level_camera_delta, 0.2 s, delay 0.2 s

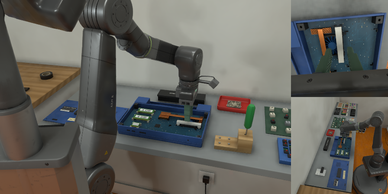R 131 551 870, 0 100 0, -33 0 -94, 32. Base. Camera 1438, -3 47 88, 100 5 0

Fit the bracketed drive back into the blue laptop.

R451461544500500500500 B500500500
